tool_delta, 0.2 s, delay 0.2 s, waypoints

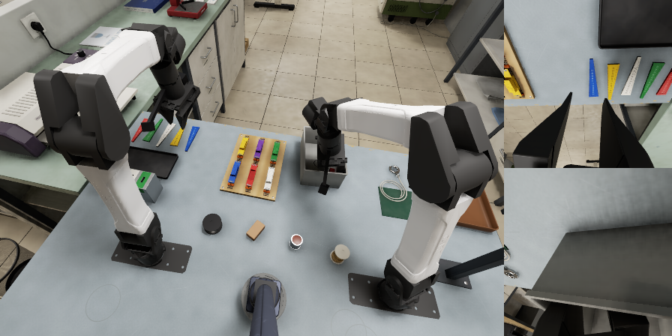R 247 605 428, 33 92 23, -94 29 18, 24. L -222 488 522, 3 97 22, -91 -7 42, 40. Camera 636, 0 80 59, 100 0 0

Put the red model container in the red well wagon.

R500502504500500500501 L501500500500500501500
